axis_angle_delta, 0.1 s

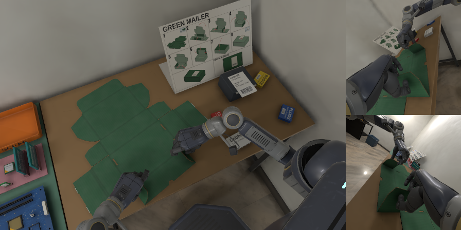R 388 -81 58, 13 40 -91, 31 85 42, 18, tips 18 24 107, 17 70 108, 6 44 75, -10 40 66, -21 39 60. L 388 90 57, 14 -39 -91, -31 85 -42, 18, tips 18 -24 108, 17 -70 108, 6 -43 75, -10 -40 66, -22 -40 59. Base. Camera 186 113 883, 37 -30 -88, -63 -77 -1

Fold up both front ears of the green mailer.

right position: 0.3 2.5 -1.9; rotation: -0.49 0.21 -0.85 12.2; gripper: 1.9; thumb: -0.1 -0.1 0.0; index: 0.0 0.0 -0.1; middle: 0.0 0.1 0.0; ring: -0.1 0.0 0.0; little: 0.0 0.0 0.0
left position: 0.4 -2.6 -1.8; rotation: 0.47 0.23 0.85 11.8; gripper: 1.9; thumb: 0.0 0.1 0.0; index: 0.0 0.0 0.0; middle: 0.0 0.0 0.0; ring: 0.0 0.0 0.0; little: 0.0 0.0 0.0
base: 0.0 0.0 0.0
